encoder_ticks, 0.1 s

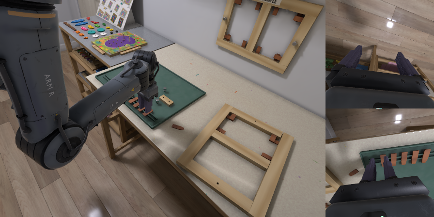R joints -16 2 -11 111 -17 -95 31, 322 -163 868, 0 -1 -100, 5 100 -1, 24. L joints -47 -7 10 97 -4 -49 -9, 60 269 694, 0 0 -100, 0 100 0, 94. Torso joints 570. Base. Camera -62 -555 1395, 57 44 -69, 66 -75 6
1861,2072,1924,3311,1856,969,2399,24,1511,1970,2162,3151,2001,1486,1950,94,570,0,0,2048

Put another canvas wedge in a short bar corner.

1858,2074,1909,3314,1871,974,2429,24,1510,1970,2161,3151,2001,1487,1950,94,570,0,0,2048
